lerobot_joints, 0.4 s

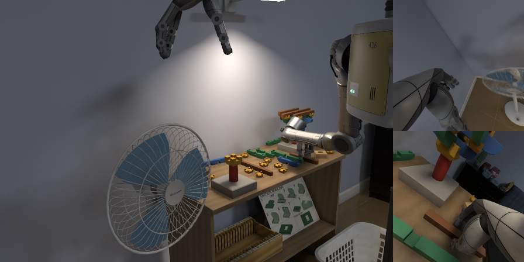R joints -14 13 53 83 -18 -85 89, 45 -738 20, 0 0 -100, -80 -60 0, 28, tips 15 29 134, 26 74 135, 6 71 136, -11 44 69. L joints -49 137 71 115 92 -63 63, 599 269 630, 0 0 -100, -100 0 0, 104, tips 9 10 133, 25 -112 135, 6 -113 135, -11 -113 131. Torso joints 888. Base. Camera 585 893 629, 3 -97 -26, -100 -2 -5
{"right_j1.pos": -13.8, "right_j2.pos": 13.4, "right_j3.pos": 52.7, "right_j4.pos": 83.5, "right_j5.pos": -17.9, "right_j6.pos": -85.1, "right_j7.pos": 89.2, "right_grip.pos": 27, "right_thumb_x.pos": 14.9, "right_thumb_y.pos": 28.5, "right_thumb_z.pos": 134.3, "right_index_x.pos": 25.7, "right_index_y.pos": 74.1, "right_index_z.pos": 135.4, "right_middle_x.pos": 6.4, "right_middle_y.pos": 71.4, "right_middle_z.pos": 135.5, "right_ring_x.pos": -10.7, "right_ring_y.pos": 43.9, "right_ring_z.pos": 69.1, "left_j1.pos": -49.3, "left_j2.pos": 136.6, "left_j3.pos": 70.5, "left_j4.pos": 115.5, "left_j5.pos": 92.0, "left_j6.pos": -62.8, "left_j7.pos": 63.0, "left_grip.pos": 100, "left_thumb_x.pos": 8.8, "left_thumb_y.pos": 9.9, "left_thumb_z.pos": 133.1, "left_index_x.pos": 24.9, "left_index_y.pos": -112.5, "left_index_z.pos": 134.8, "left_middle_x.pos": 6.5, "left_middle_y.pos": -112.6, "left_middle_z.pos": 135.3, "left_ring_x.pos": -11.3, "left_ring_y.pos": -113.3, "left_ring_z.pos": 131.3, "t1.pos": 887.6, "forward.pos": 0.0, "left.pos": 0.0, "turn_left.pos": 0.0}

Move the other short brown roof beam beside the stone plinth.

{"right_j1.pos": -12.3, "right_j2.pos": 15.9, "right_j3.pos": 50.9, "right_j4.pos": 88.7, "right_j5.pos": -17.6, "right_j6.pos": -91.9, "right_j7.pos": 86.0, "right_grip.pos": 25, "right_thumb_x.pos": 14.8, "right_thumb_y.pos": 30.0, "right_thumb_z.pos": 134.4, "right_index_x.pos": 25.7, "right_index_y.pos": 71.9, "right_index_z.pos": 135.5, "right_middle_x.pos": 6.3, "right_middle_y.pos": 71.6, "right_middle_z.pos": 135.6, "right_ring_x.pos": -10.6, "right_ring_y.pos": 43.5, "right_ring_z.pos": 71.4, "left_j1.pos": -49.3, "left_j2.pos": 136.6, "left_j3.pos": 70.6, "left_j4.pos": 115.3, "left_j5.pos": 92.1, "left_j6.pos": -62.8, "left_j7.pos": 62.9, "left_grip.pos": 100, "left_thumb_x.pos": 8.8, "left_thumb_y.pos": 9.9, "left_thumb_z.pos": 133.1, "left_index_x.pos": 24.9, "left_index_y.pos": -112.5, "left_index_z.pos": 134.8, "left_middle_x.pos": 6.5, "left_middle_y.pos": -112.6, "left_middle_z.pos": 135.3, "left_ring_x.pos": -11.3, "left_ring_y.pos": -113.3, "left_ring_z.pos": 131.3, "t1.pos": 887.1, "forward.pos": 0.0, "left.pos": -0.1, "turn_left.pos": 0.0}
